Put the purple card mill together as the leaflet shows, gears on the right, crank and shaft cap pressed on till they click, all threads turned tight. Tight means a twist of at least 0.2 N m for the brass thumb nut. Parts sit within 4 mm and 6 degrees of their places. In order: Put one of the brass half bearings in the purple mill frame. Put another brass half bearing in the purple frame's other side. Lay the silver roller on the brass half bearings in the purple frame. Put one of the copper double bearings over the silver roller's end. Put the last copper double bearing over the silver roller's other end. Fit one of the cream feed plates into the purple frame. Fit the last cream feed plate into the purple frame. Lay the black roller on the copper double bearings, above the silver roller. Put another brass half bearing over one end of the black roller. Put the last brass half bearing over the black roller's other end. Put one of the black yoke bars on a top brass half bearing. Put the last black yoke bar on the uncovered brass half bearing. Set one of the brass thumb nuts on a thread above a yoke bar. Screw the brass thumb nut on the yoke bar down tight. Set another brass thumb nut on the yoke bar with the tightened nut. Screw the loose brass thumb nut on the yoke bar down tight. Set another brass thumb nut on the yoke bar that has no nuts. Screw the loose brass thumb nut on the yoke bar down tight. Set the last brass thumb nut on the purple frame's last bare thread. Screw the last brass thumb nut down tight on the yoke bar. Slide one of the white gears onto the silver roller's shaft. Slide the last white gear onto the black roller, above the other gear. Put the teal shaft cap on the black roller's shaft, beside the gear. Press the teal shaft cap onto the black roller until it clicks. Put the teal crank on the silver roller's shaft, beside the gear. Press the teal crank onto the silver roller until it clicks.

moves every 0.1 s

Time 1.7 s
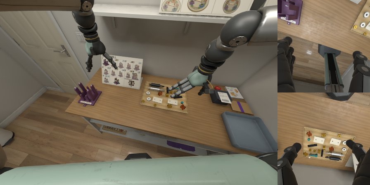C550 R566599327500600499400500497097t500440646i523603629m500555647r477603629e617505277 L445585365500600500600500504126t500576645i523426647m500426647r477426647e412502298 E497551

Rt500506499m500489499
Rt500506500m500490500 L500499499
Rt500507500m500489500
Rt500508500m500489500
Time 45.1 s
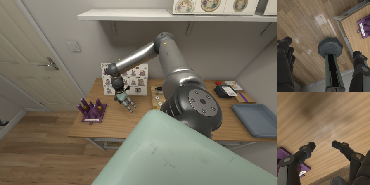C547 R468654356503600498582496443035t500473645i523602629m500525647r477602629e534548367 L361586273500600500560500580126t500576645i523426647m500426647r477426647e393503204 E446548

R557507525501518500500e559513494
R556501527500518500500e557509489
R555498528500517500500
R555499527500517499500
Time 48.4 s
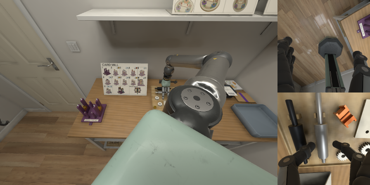C547 R557666401500600497499497400037t500472645i523602629m500527647r477602629e588559345 L360586273500600499560500580126t500576645i523426647m500426647r477426647e392504204 E446548

R500511499
R500510499
R500506498
hold
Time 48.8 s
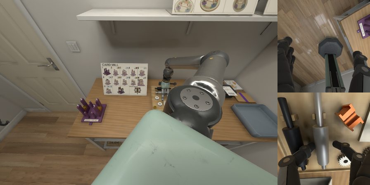C547 R557671401500600497499497400037t500472645i523602629m500527647r477602629e586559347 L361586273500600499560500580126t500576645i523426647m500426647r477426647e392504204 E446548

hold
hold
Rt500502500m500498500
Rt500501500m500495500
R500499500t500501500
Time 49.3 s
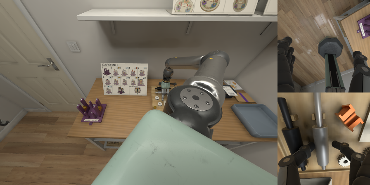C547 R557671401500600497499497400035t500472645i523602629m500525647r477602629e586559346 L360586273500600499560500580126t500576645i523426647m500426647r477426647e392503204 E446548

Rt500499500m500495500
Rt500499500m500495500
Rt500499500m500495500
Rt500505499m500494498
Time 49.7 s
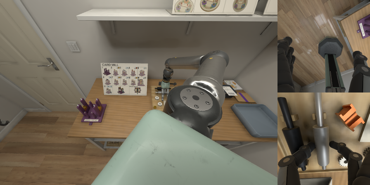C547 R557671401500600497499497400030t500471645i523602629m500519647r477602629e586559347 L361586273500600499560500580126t500576645i523426647m500426647r477426647e392503204 E446548

Rt500516496i500497502m500481492r500499502
Rt500503500i500500499m500500501r500501500
R500498499t500506498i500499500m500491497r500499501
Rt500517494i500497503m500474488r500495504
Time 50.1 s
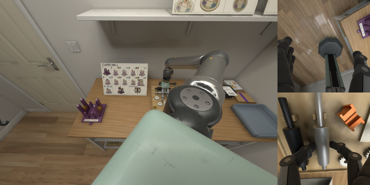C547 R557671401500600497499497400025t500475645i523601630m500518646r477602630e586559347 L361586273500600499560500580126t500576645i523426647m500426647r477426647e392503204 E446548

Rt500528487i500496503m500458473r500494505
Rt500530486i500494505m500457472r500494505
Rt500531486i500494505m500457472r500494505
R500498500i500493505r500494505
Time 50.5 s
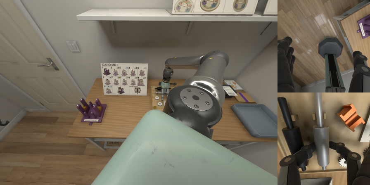C547 R557671401500600497499497400022t500476644i523595635m500516645r477595636e586559347 L360586273500600499560500580126t500576645i523426647m500426647r477426647e392503204 E446548

Rt500530486i500493504r500493505
R500497500i500493504r500493504
Ri500493504m500458473r500496503
R500498499t500529487i500494504r500495503
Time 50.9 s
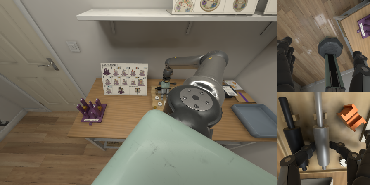C547 R557671401500600497499497400022t500476644i523586640m500516645r477589640e585559347 L360586273500600499560500580126t500576645i523426647m500426647r477426647e391503204 E446548

Ri500494504r500495503
R500497498500501500500i500493503r500498501
Ri500494503r500498501
R500498499500500501500
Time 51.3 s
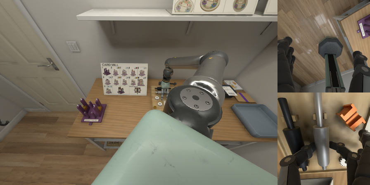C547 R557671401500600497498497400022t500476644i523579644m500516645r477585642e585559347 L360586273500600499560500580126t500576645i523426647m500426647r477426647e391503204 E446548

hold
Rr500498501
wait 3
Rr500498501
R500497499
hold
hold
